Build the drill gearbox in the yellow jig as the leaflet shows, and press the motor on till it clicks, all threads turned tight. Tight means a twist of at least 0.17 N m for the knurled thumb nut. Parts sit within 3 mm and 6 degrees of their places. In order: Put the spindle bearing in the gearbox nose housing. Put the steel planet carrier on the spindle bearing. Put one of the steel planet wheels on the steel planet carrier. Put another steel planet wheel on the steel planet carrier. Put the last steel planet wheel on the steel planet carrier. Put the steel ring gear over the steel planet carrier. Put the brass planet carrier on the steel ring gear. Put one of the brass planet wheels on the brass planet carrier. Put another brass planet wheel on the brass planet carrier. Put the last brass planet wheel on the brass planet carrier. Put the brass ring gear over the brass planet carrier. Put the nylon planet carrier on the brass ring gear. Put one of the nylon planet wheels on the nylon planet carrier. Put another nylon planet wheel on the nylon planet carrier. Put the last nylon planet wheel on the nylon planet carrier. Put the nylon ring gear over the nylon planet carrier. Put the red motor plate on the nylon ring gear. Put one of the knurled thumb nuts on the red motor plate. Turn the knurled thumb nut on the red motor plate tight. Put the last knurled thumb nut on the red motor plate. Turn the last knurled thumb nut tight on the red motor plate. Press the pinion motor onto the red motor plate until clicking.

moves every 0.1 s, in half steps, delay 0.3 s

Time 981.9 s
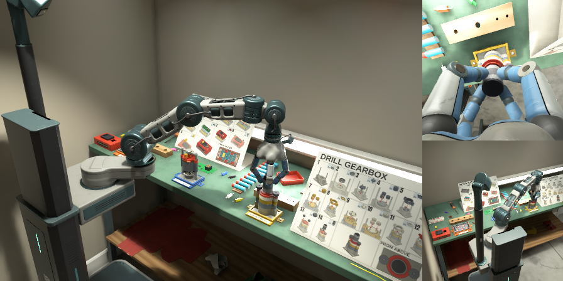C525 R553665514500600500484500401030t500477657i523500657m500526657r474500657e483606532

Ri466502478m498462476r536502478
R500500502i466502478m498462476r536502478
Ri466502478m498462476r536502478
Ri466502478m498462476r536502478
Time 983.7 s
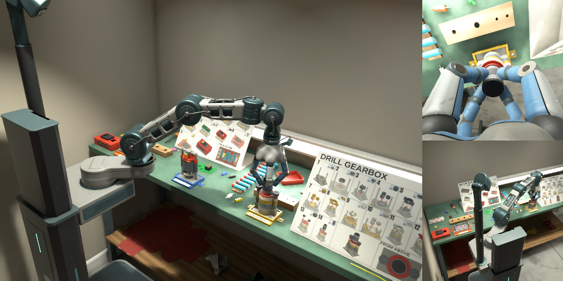C525 R553667514501600500484500401029t500478657i523500656m500526657r475500657e483605533

R500498500
R500492500
R500490500
hold
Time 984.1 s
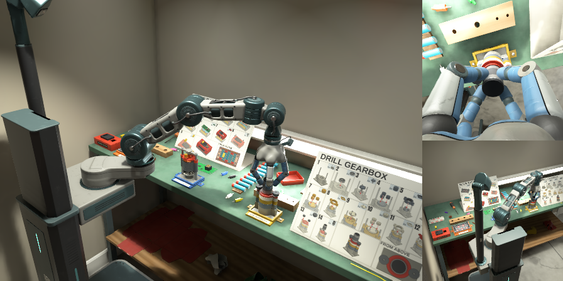C525 R553667514500600500484500401029t500478657i523500656m500526657r475500657e483606533

hold
R500492500
R498494500
R498496502
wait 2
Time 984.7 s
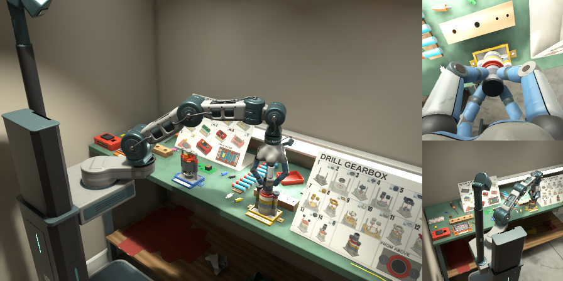C525 R553667514500600500484500401029t500478657i523500656m500526657r475500657e483606533

R500496500t500518491i474500486m500472486r527500486
Rt500501500i501500500m500501500r501500500
Rt500498500i502500500m500502500r498500500
Rt500496500i504500500m500504500r496500500
Rt500491499i508500499m500507499r492500499
Rt500490500i508500500m500508499r492500499
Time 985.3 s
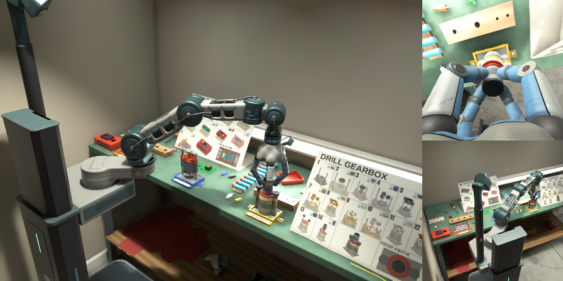C525 R553667514500600500484500401031t500477657i524500657m500527658r474500657e483606533

Rt500493501m500504500r496500500
hold
R498498500
R498494500m500499500
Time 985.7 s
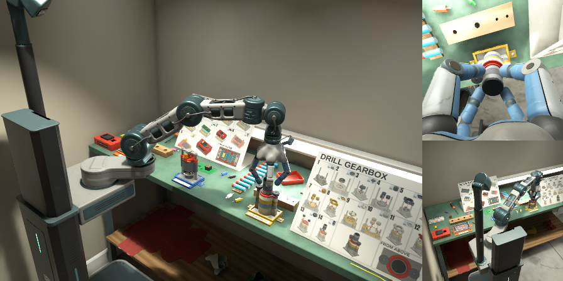C525 R553666514501600500484500401044t500470657i530500657m500532657r468500657e483606532

R500486500
R500476500
R500460500
R500440500
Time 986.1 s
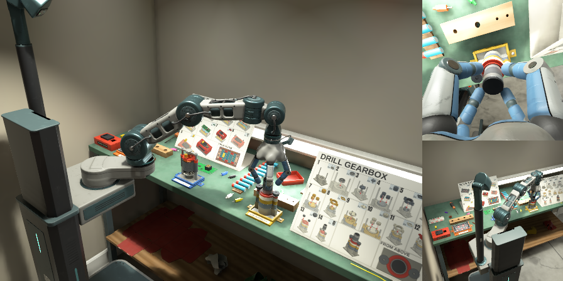C525 R553666514500600500484500401051t500465658i534500657m500535657r465500657e483606532

R500444500
R500470500
hold
R500500502
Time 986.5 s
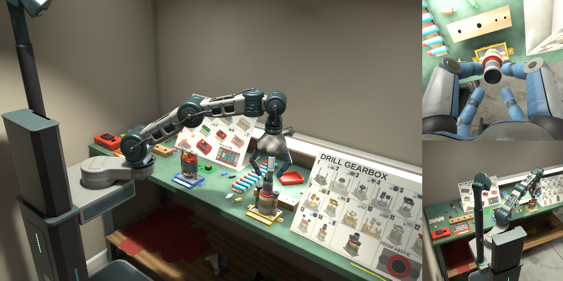C525 R553656514501600500484500401051t500465658i534500657m500535657r465500657e484607531

hold
R498498500t500495499i507500500m500506500r494500500
R492488495t500491499i511500500m500510500r490500500
R485474490
R473458485t500495500
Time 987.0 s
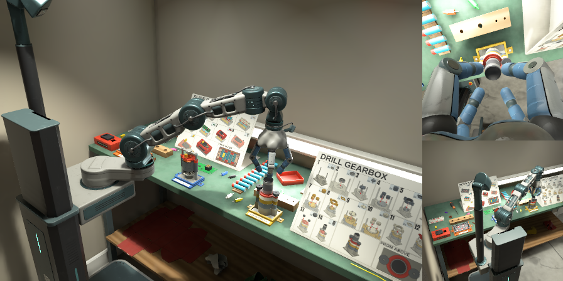C525 R553654514500600500484500401051t500465658i534500657m500535657r465500657e485608530

R464450482
R452448483
R439452483
R439468487
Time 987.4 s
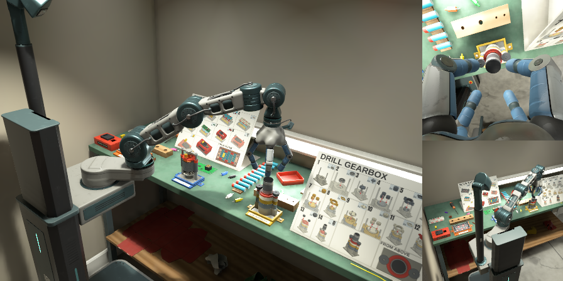C525 R550649512500600500484500401069t500456657i544500657m500544658r456500657e483605529

R445486490
R456500495
R468506499
R482506500
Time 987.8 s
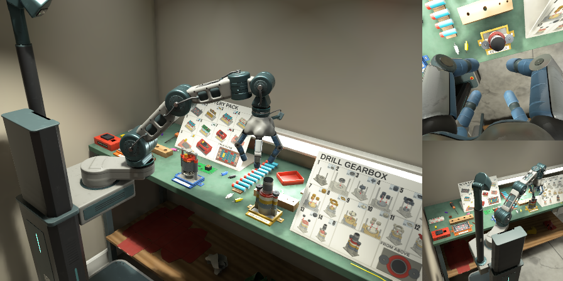C525 R539640508501600500484500401070t500456657i545500657m500545657r455500657e473594531

hold
hold
hold
hold
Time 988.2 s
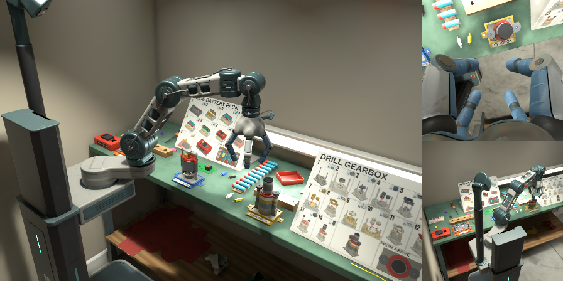C525 R531640508501600500484500401070t500456657i545500657m500545657r455500657e466589534

hold
hold
hold
hold
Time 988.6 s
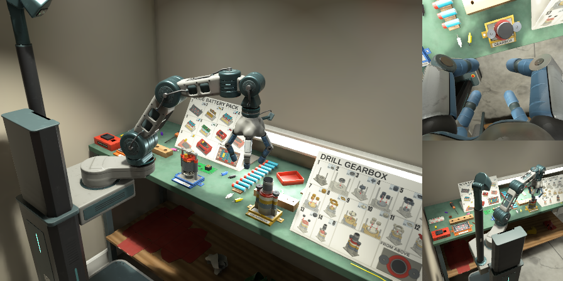C525 R531640508500600500484500401070t500456657i545500657m500545657r455500657e465589534

hold
hold
hold
hold
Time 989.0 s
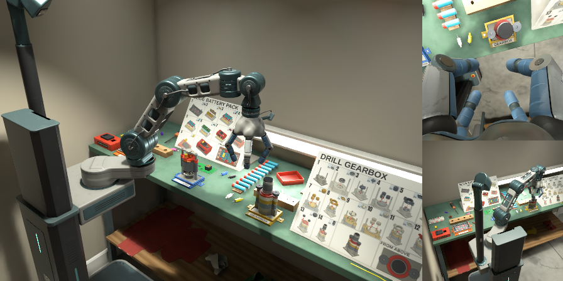C525 R532640508500600500484500401070t500456657i545500657m500545657r455500657e465589534

hold
hold
hold
hold
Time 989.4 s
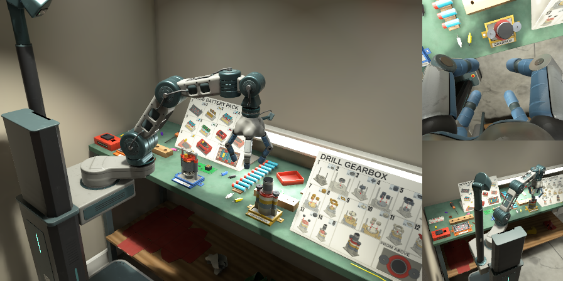C525 R532640508500600500484500401070t500456657i545500657m500545657r455500657e466589534

done
